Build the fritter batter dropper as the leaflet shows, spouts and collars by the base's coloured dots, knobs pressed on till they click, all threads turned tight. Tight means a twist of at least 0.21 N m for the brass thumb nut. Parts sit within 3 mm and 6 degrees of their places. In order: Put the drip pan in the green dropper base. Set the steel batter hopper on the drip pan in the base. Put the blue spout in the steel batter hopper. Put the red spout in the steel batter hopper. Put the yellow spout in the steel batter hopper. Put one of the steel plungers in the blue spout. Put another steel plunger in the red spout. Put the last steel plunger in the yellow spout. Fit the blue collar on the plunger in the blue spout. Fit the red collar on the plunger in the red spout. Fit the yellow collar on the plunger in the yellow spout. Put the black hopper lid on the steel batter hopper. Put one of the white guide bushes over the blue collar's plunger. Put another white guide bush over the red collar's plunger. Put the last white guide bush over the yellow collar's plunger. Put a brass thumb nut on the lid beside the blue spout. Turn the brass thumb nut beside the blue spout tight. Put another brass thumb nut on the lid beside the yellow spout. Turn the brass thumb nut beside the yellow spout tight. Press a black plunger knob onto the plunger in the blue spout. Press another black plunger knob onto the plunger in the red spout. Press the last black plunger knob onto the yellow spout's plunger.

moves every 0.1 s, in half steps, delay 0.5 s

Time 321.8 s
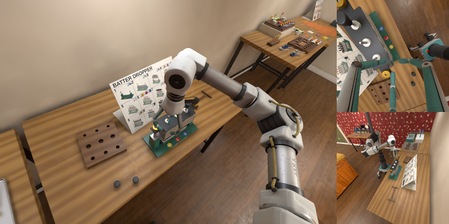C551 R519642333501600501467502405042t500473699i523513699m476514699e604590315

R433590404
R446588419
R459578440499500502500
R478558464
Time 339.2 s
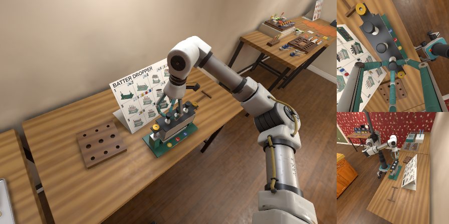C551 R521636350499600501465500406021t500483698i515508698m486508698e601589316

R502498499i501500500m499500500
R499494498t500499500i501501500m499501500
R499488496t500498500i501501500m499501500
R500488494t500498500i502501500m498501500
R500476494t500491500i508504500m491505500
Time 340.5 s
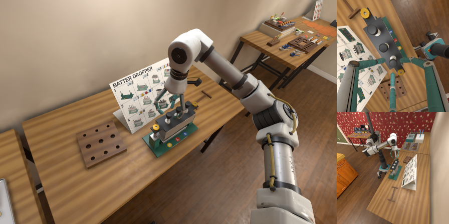C551 R521629350500600500465500406057t500464699i530517699m470517699e599587317

hold
hold
hold
hold
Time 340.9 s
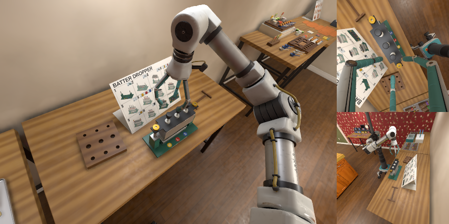C551 R521613350500600500465500406068t500459699i535521699m465520699e595579317

hold
hold
hold
hold
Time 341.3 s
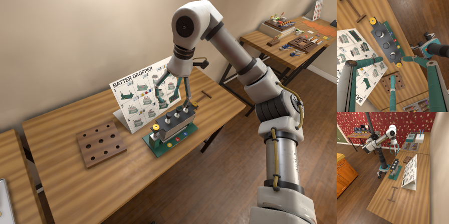C551 R521612350500600500465500406069t500459699i535521699m465520699e595577317

hold
hold
hold
hold
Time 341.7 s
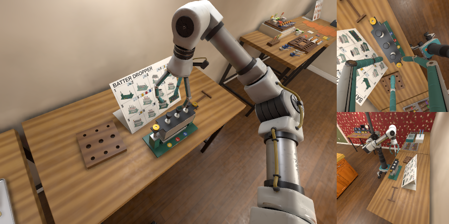C551 R521612350500600500465500406069t500459699i535521699m465520699e595577317

hold
hold
hold
hold
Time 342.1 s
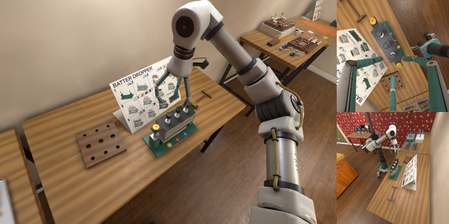C551 R521612350500600500465500406069t500459699i535521699m465520699e595577317

done
